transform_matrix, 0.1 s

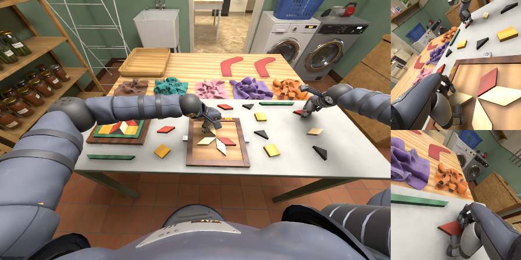R 544 -620 8, 1 1 -100, 76 -65 1, 22, tips 16 21 106, 17 72 107, 6 43 74, -10 40 66, -21 39 59. L 479 -121 28, -2 -3 -100, -61 79 -1, 18, tips 17 -23 107, 17 -68 109, 6 -44 63, -10 -42 56, -22 -41 51. Camera 124 -8 502, 60 -6 -80, -11 -99 0
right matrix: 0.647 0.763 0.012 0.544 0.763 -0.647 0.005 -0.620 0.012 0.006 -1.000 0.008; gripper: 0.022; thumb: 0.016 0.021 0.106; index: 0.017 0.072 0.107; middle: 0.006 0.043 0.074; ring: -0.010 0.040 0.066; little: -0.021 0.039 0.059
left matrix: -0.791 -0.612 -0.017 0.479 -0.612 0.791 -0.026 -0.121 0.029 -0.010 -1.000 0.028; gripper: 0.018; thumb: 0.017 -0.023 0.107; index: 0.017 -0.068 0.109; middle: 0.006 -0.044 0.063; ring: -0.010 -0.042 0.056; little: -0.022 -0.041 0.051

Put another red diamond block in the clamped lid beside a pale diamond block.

right matrix: 0.647 0.762 0.012 0.544 0.762 -0.647 0.005 -0.619 0.011 0.006 -1.000 0.006; gripper: 0.018; thumb: 0.017 0.023 0.106; index: 0.017 0.068 0.107
left matrix: -0.791 -0.612 -0.018 0.476 -0.611 0.791 -0.026 -0.121 0.030 -0.010 -1.000 0.022; gripper: 0.003; thumb: 0.017 -0.029 0.105; index: 0.018 -0.061 0.105; middle: 0.006 -0.044 0.064; little: -0.021 -0.041 0.052
